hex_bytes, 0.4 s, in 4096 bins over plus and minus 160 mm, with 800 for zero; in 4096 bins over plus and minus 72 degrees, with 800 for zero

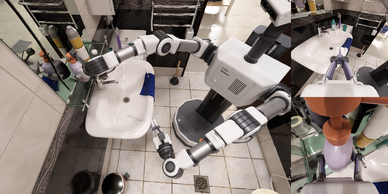R -357 573 494, -70 61 37, 47 0 89, 55. L 29 664 246, -31 22 93, 94 -5 33, 0. Camera 904, -1 86 51, 100 2 0

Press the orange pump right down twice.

80480086A7EF80180C85C8028057FD800800800FFF
